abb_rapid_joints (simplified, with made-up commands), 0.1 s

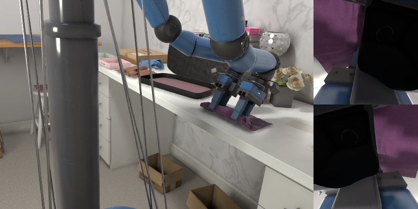R joints -17 24 57 8 -110 -73, 439 -75 775, -50 -1 -87, 87 1 -50, 27. L joints -20 26 54 11 -108 -68, 437 40 774, -50 0 -87, -87 -1 50, 28. Torso joints 705. Base. Camera -302 -709 1126, 50 80 -32, 86 -51 6
T_ROB_R: MoveAbsJ [-16.9,24.1,57.3,8.3,-110.0,-73.2], v10, fine, tool0;
T_ROB_R: g_MoveTo 27.0;
T_ROB_L: MoveAbsJ [-20.5,26.2,53.7,10.6,-107.8,-68.1], v10, fine, tool0;
T_ROB_L: g_MoveTo 27.8;
Set_torso [705.1];
Set_base [0.0,0.0,0.0];

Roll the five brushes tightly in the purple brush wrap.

T_ROB_R: MoveAbsJ [-16.7,25.5,54.1,9.1,-111.1,-73.4], v150, fine, tool0;
T_ROB_R: g_MoveTo 24.4;
T_ROB_L: MoveAbsJ [-20.3,27.9,50.1,11.6,-108.6,-68.1], v150, fine, tool0;
T_ROB_L: g_MoveTo 25.4;
Set_base [0.0,-0.2,0.0];
